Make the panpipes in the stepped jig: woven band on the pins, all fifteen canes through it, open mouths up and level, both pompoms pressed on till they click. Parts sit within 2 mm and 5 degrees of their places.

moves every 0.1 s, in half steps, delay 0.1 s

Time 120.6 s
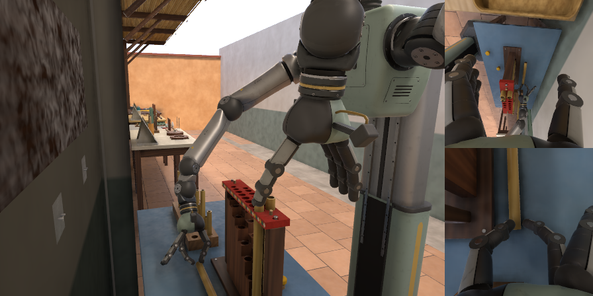C512 R481633459521581446407501464011t500485645i523601631m500514646r477603629e508517532 L532537355496599516405501470126t500576645i523426647m500426647r477426647e607449332

R501494502t500499499
Rt500499500
hold
hold
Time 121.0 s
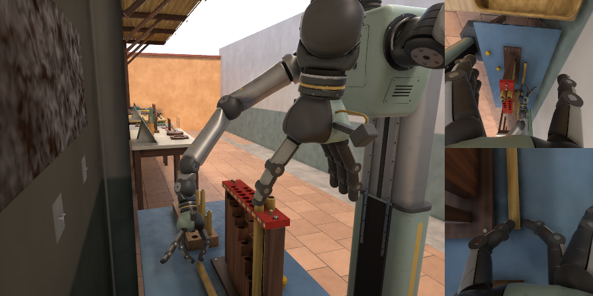C512 R481632459521581446406501465011t500485644i523601630m500514646r477603629e508516533 L532537355496599516405501470126t500576645i523426647m500426647r477426647e607449332

hold
hold
hold
R509498500t500498500m500501500
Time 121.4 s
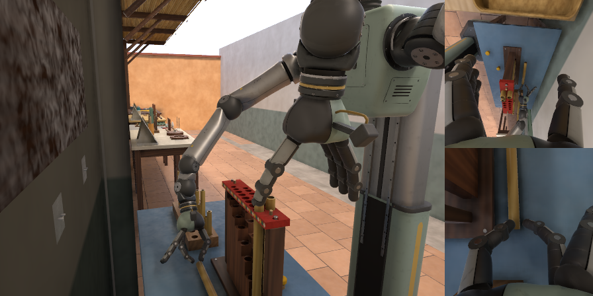C512 R481632459521581446406501465012t500485645i523601630m500514646r477603629e508516533 L532537355495599516405501470126t500576645i523426647m500426647r477426647e607449332

R513498499499502503500t500495500m500505500
R514498498500504504500t500492500m500508500
R514500498500504504500t500490500m500510500
R511502500499502503500
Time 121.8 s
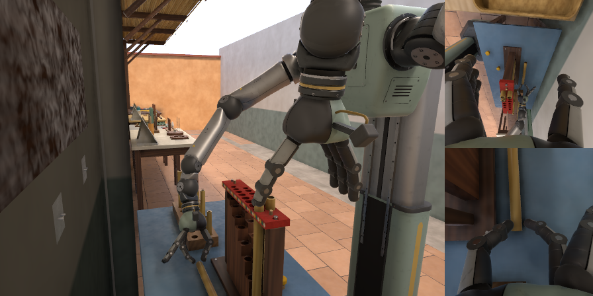C512 R482632458519581445406499466019t500481645i523601630m500518646r477603629e508516536 L532537355496599517405501470126t500576645i523426647m500426647r477426647e607449332

R505506502
R503510501
R500516500
R501516502
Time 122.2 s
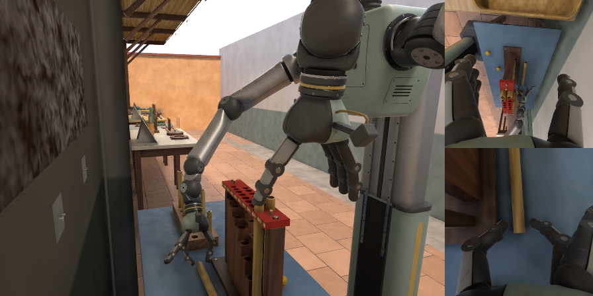C512 R484633458518581445406498467033t500474645i523601630m500525646r477603629e509517536 L532537356495599516405501469126t500576645i523426647m500426647r477426647e607449332

R501514502
R503508501
hold
hold
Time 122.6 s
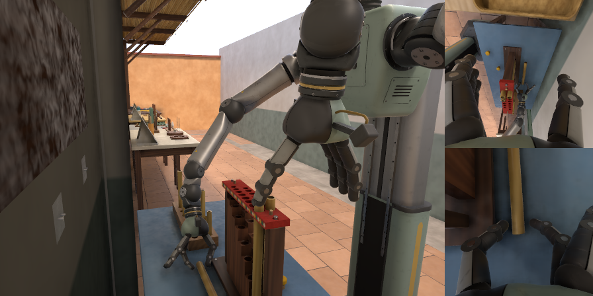C512 R484636458518581445406498467034t500473645i523601630m500525646r477603629e510520534 L532537355496599516405501470126t500576645i523426647m500426647r477426647e607449332

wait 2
R501500502
hold
R503502503
hold
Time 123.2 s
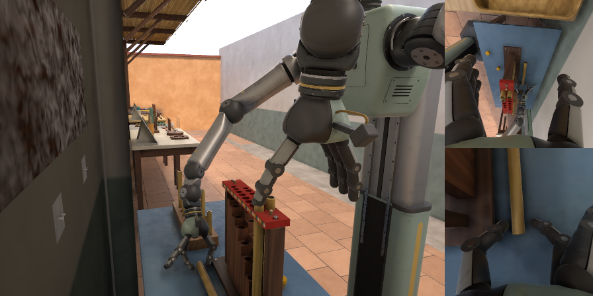C512 R483637458518581445406498467034t500473645i523601630m500525646r477603629e510520533 L532537355496599516405501469126t500576645i523426647m500426647r477426647e607449332

R501502502
hold
R501498502
hold
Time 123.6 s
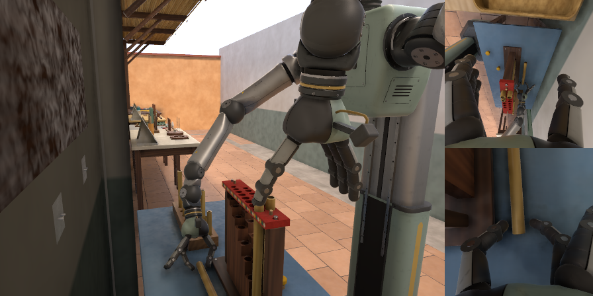C512 R484637458518581445406498467034t500473645i523601630m500525646r477603629e510520533 L532537355495599516405501470126t500576645i523426647m500426647r477426647e607449332

hold
hold
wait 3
Re505510498
Re513518499
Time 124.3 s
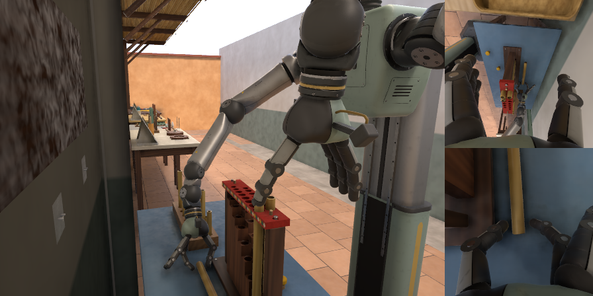C512 R483637458518581445406498467034t500473645i523601630m500525646r477603629e510520533 L532537355496599516405501470126t500576645i523426647m500426647r477426647e607449332

Re516522497
Re517522495
Re518522492
Re517522490
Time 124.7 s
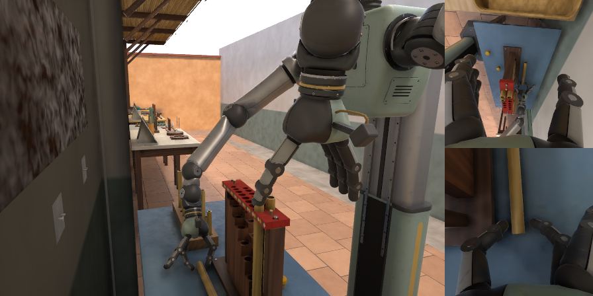C512 R483637458518581445406498467034t500473645i523601630m500525646r477603629e513524534 L532537355495599516405501470126t500576645i523426647m500426647r477426647e607449332

Re517522488
R503498503e518520486
Re517518484
Re516518482
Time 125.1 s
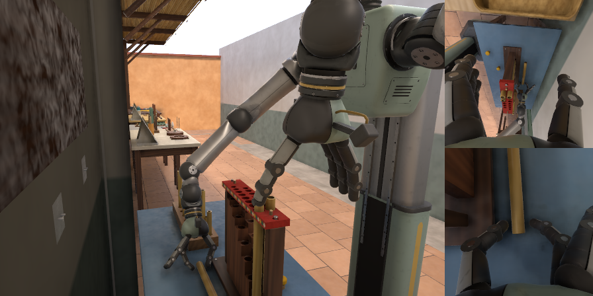C512 R483637458518581444406498467034t500473645i523601630m500525646r477603629e517529533 L532537355495599517405501470126t500576645i523426647m500426647r477426647e607449332

Re513516481
Re513514479
Re513514479
Re513512479
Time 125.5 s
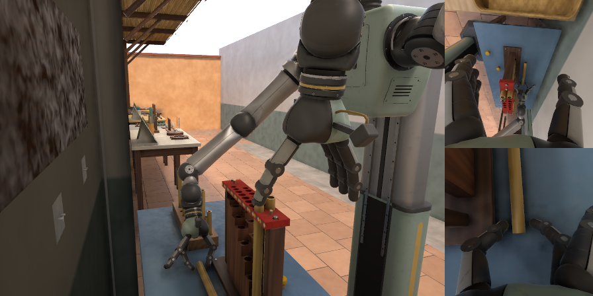C512 R483637458518581444406498467034t500473645i523601630m500525646r477603629e521533531 L532537355496599516405501470126t500576645i523426647m500426647r477426647e607449332

Re511512480
Re511510480
R503498503e509510481
Re510508483
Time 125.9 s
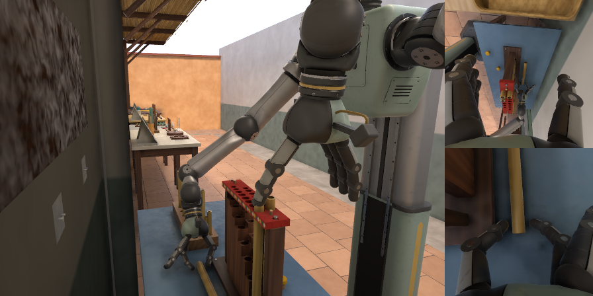C512 R483637458518581444406498467034t500473645i523601630m500525646r477603629e524536528 L532537355496599516405501470126t500576645i523426647m500426647r477426647e607449332

Re510510483
Re510510483
Re512510484
Re512510484
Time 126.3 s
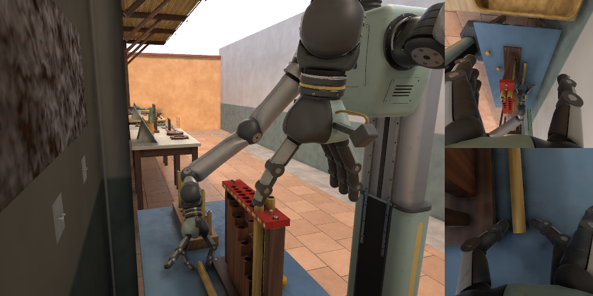C512 R483637458518581444406498467034t500473645i523601630m500525646r477603629e527539526 L532537355496599516405501470126t500576645i523426647m500426647r477426647e607449332

Re513510485
Re513510485
Re517512484
R503500501e518512481
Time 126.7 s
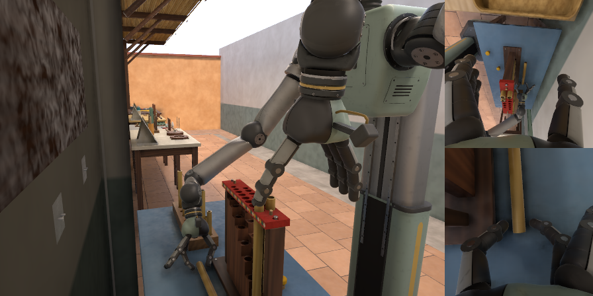C512 R483636458517581444406497467034t500473645i523601630m500525646r477603629e532542522 L532537355495599517405501470126t500576645i523426647m500426647r477426647e607449332

Ri500501499e520514480
R502502504t500504500m500496500
Rt500507500m500493500
R501498502
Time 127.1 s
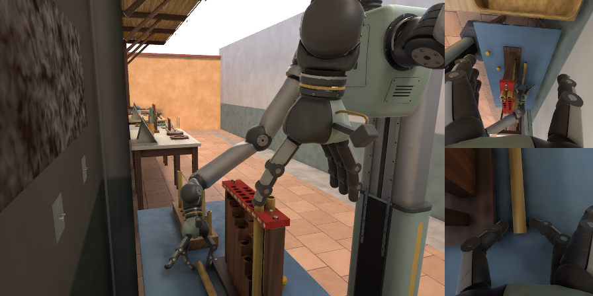C512 R484637458518581444406498467032t500474645i523601631m500523646r477603629e535544520 L532537355496599516405501470126t500576645i523426647m500426647r477426647e607449332

Rt500504499i500501499m500495498r500499501
Rt500506499i500497502m500492498r500496504
Rt500505499i500495504m500493498r500493506
Rt500504499i500494504m500495499r500493506
